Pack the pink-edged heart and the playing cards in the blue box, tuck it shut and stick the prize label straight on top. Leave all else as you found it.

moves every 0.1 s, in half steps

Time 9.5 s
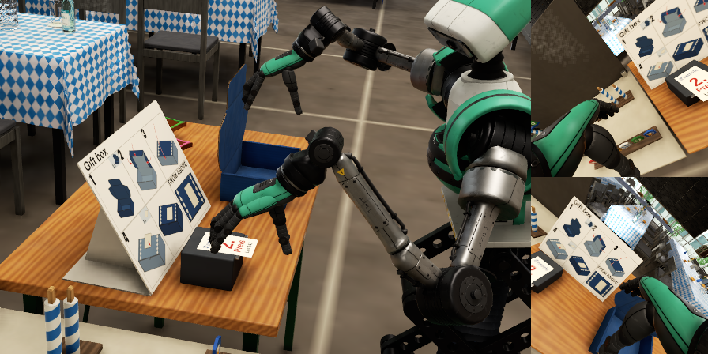C524 R514629640499600500401499510096t515488623i521606624m504606625r487607622l472604602e574610711 L506650515499600500600501491096t515512623i521394624m504394625r487393622l472396602e590659499

hold
Rt500499499i500502499
Rt500492497i500509496m500505498r500503499
Rt498485492i500517490m500512493r500509495l499505497
Rt499480487i500522484m500520486r500516490l499511492
Rt500484488i500517487m500515489r500517488l498518484
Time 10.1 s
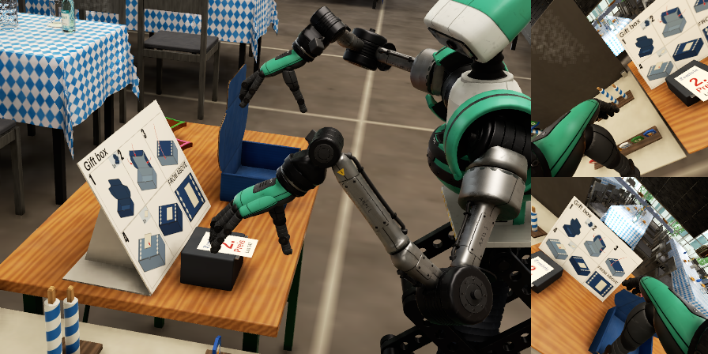C524 R514629640499600500401499510096t514474616i521620617m504618618r487615617l471609599e574610711 L506650515499600500600501491096t515512623i521394624m504394625r487393622l472396602e590659499

Rt499490491i500510490m500510491r500511491l499513487
Rt501496495m500506495r500507493
Rr500506495l499504495
Rt501501500i500498501m500501500r500502499l500503497 Lm500501500r500501500
R501492504t500505505i500493506m500495505r500496504l501499502 L499492504t500494501i500506501m500506500r500506500l500504502
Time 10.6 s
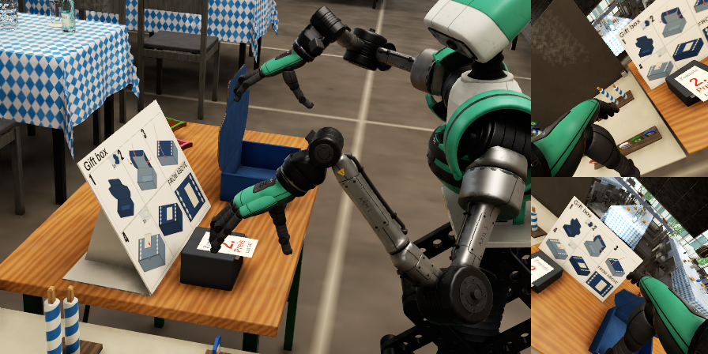C524 R514629640499600500401499510096t515464607i521630608m504630609r487630605l469624584e574610711 L506650515499600500600501491096t515512623i521394624m504394625r487393622l472396602e590659499

R501482511 L499482510t500489501i500511501m500512500r500512500l500509504
R503464524t500504504m500495504r500496503l501496505 L495464524t500488501i500512501m500512500r500512500e479472487
R504444535i500497501m500498500 L490450541t500487500i500512500m500512500r500512500e473448473
R504430541t500508504i500494503m500496501 L484436560t500488500i500511500m500512500r500512500l501506503e463424463
R505428544t500501501i500499500m500499500 L479430575t500488500i500511500m500512500r500512500l501510503e452414473
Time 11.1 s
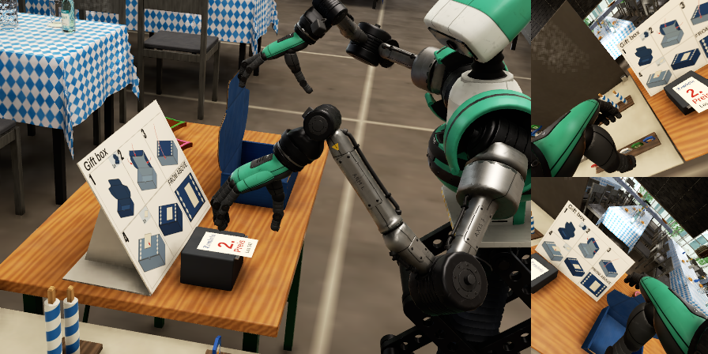C524 R515619647499600500401499510096t515471613i521621614m504623614r487625610l471620589e576606713 L504640523499600500600501491067t515494624i521413626m504412625r488411622l472405607e584649495

R503440539t500503501i500498501m500498501 L475428582t500488500i500511500m500512500r500512500l501515502e438418491
R502456528t500507504i500496502m500497502 L473426586t500489500i500511500m500512500r500512500l500514501e429430514
R502478515t500498499i500502500m500501500 L478424579t500490500i500510500m500510500r500507500l500512500e430432522
R500488506t500501501i500501500m500501500 L482416564t500497500i500506500m500505500r500505500l500505500e442424520
Rt500494497i500504497m500503499 L496410534t500498500i500504500m500503500r500503500l500504500e465420506
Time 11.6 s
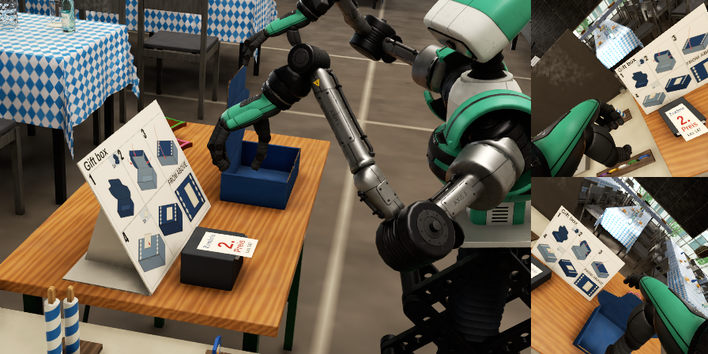C524 R515609653499600500401499510096t515474615i521621615m504622615r487624610l471620589e578603714 L498621542500600499600500491036t515479624i521428626m504428625r488426622l473425609e568630497

Ri500502498 L510404503t500501500m500501500e485416495
L522404471t500492499i500505499m500503500e511418478
L529408448t500498500i500500499m500501500e531422468
L532418439500500500500t500494499i500502499m500502499e534436471
L532430439t500501500i500498500m500499500e530456478
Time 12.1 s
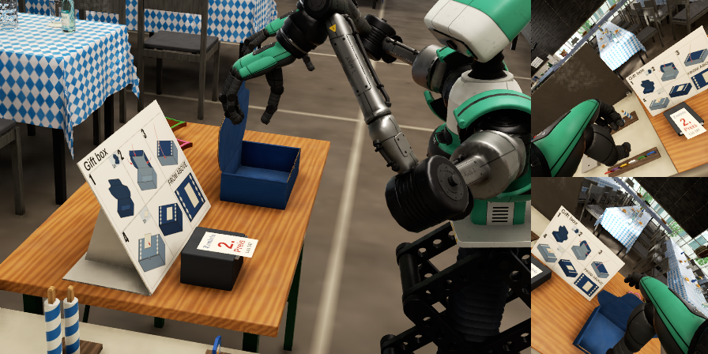C524 R515609653499600500401499510096t515471613i521622613m504623614r487624610l471620589e578602714 L502600537499600500600501491030t515476624i521432625m504431625r488429622l473427609e570610492

L524450451i500498501e524470484
L518466464e518480489
L508480480e516486490
hold
hold
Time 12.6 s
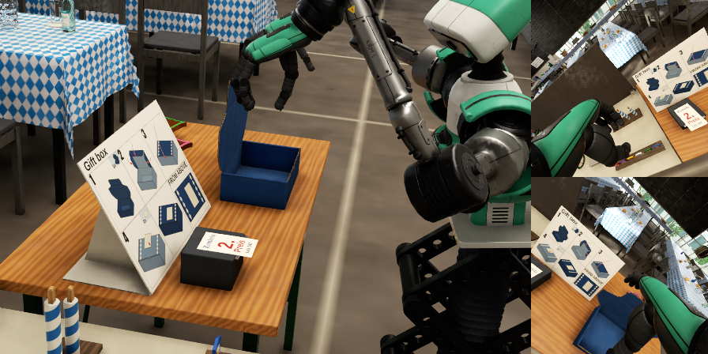C524 R515610653500600500401500510096t515470613i521622613m504623614r487624610l471620589e578603714 L507590527499600500600501491032t515476624i521429626m504430625r488429622l473427609e575605489

hold
hold
B500497501
B501489505
L501498503 B503478510
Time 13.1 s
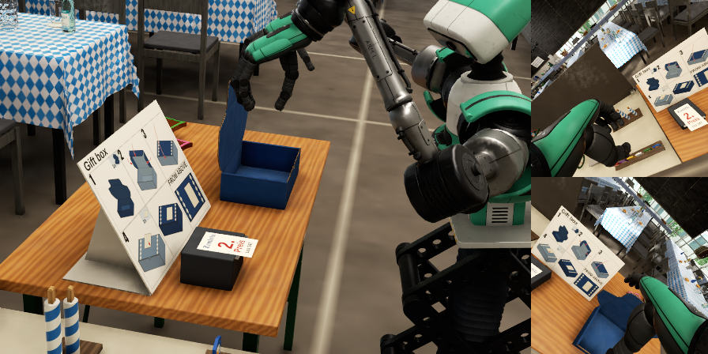C524 R515609653499600500401499510096t515470613i521622613m504623614r487624610l471620589e577603716 L507590527499600500600501491032t515476624i521429626m504430625r488429622l473427609e575605490

B505467515
B506457519
B507448523
B508441526
B509436529
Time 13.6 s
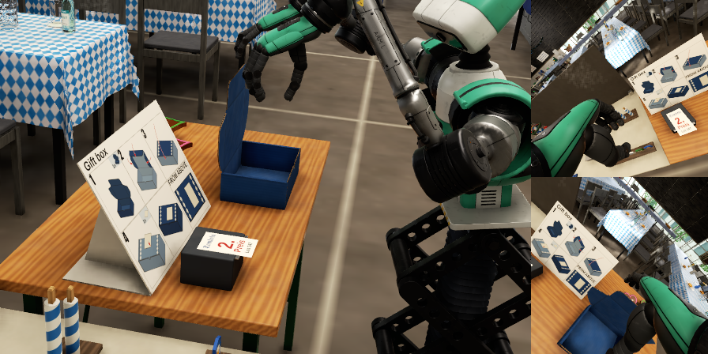C524 R511609666499600500400499504096t515470613i521622613m504623614r487624610l471620589e568603734 L511590540500600500600500497032t515476624i521429626m504430625r488429622l473427609e582605510

B509433531
B510431532
B510431531
B509433530
B508438527
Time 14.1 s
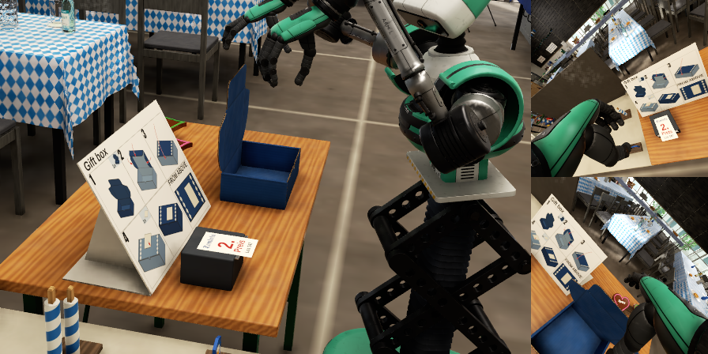C524 R502609689499600500400499492096t515470613i521622613m504623614r487624610l471620589e552603761 L517590565500600500600501509032t515476624i521429626m504430625r488429622l473427609e590605539

B508445525
B507453521
B505463517
B503473512
B502484507
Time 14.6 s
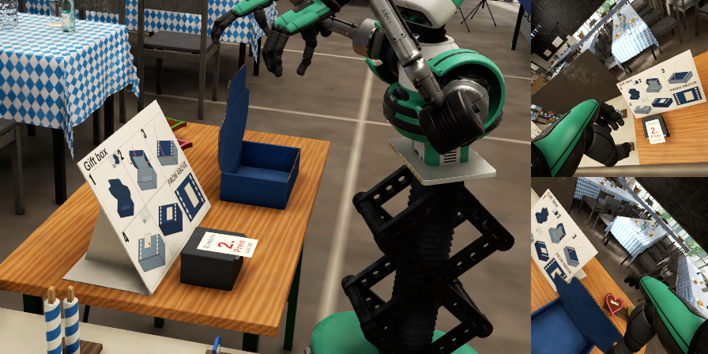C524 R495610703500600500401500485096t515470613i521622613m504623614r487624610l471620589e540603777 L518590579500600499599500516032t515476624i521429626m504430625r488429622l473427609e594605559

hold
hold
hold
hold
hold
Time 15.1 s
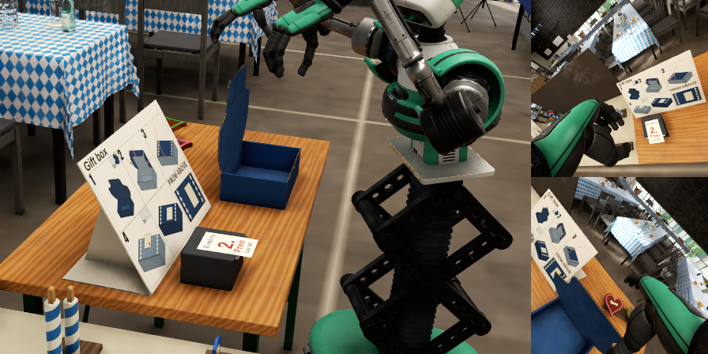C524 R494609703499600500401499485096t515470613i521622613m504623614r487624610l471620589e539603779 L519590579500600500599500517032t515476624i521429626m504430625r488429622l473427609e594605560

hold
hold
hold
R493508502500494500500
R486520510500488500500
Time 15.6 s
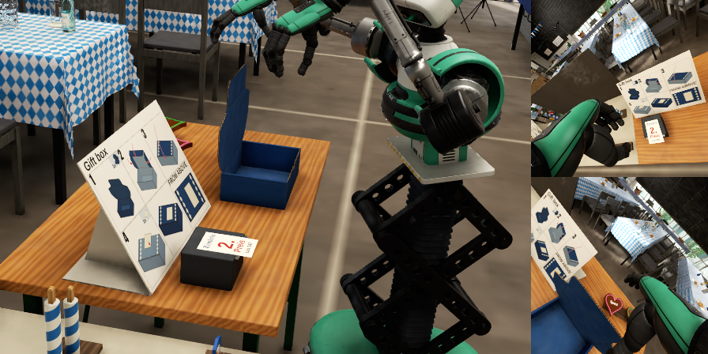C524 R494610703499600500401499483096t515470613i521622613m504623614r487624610l471620589e540603779 L519590579500600500599500517032t515476624i521429626m504430625r488429622l473427609e594605560

R476536522500476500500
R470546528500466500500
R463554539498454499500
R461558544498448499500
R459562546498446499500
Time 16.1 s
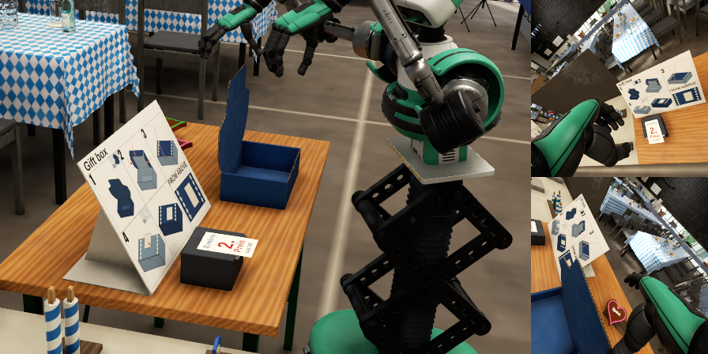C524 R486622711500600500412500452096t515470613i521622613m504623614r487624610l471620589e546612788 L519590580500600500599500517032t515476624i521429626m504430625r488429622l473427609e594605560

R456566541497448501500
R448574534499454502500
R441584528500460500500
R435590520500468500500e490526486
R433594513499474502500
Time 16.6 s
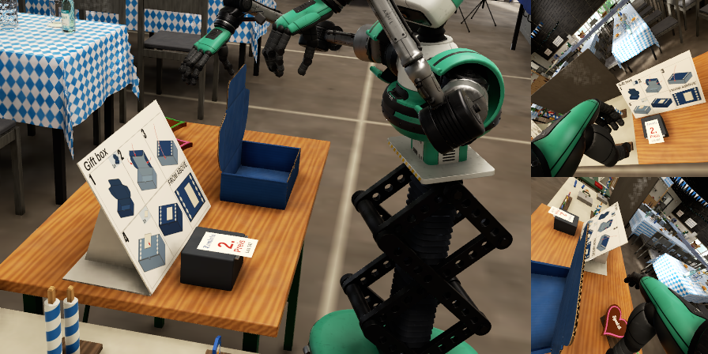C524 R472642719501600500437500423096t515470613i521622613m504623614r487624610l471620589e547620789 L519590580500600500599501517032t515476624i521429626m504430625r488429622l473427609e594605560

R432592510499480502500
R431594506500482500500
R430592503499484502500
R432592502501484503500
R437582501501486503500
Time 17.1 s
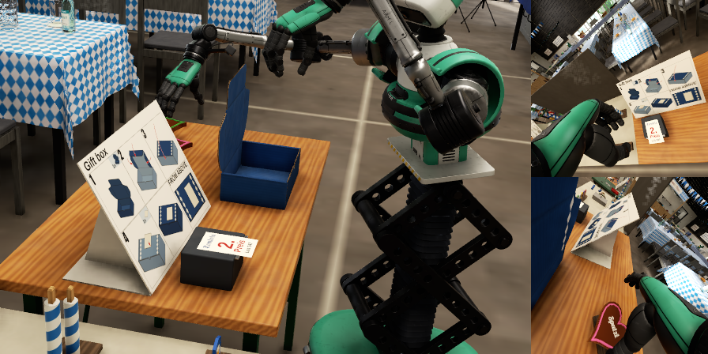C524 R455666721501600500450500413096t515470613i521622613m504623614r487624610l471620589e539628777 L519590580500600500599501517032t515476624i521429626m504430625r488429622l473427609e594605560

R446570500501488503500
R462548501
R477530501501496503500
R487512500
R496504499
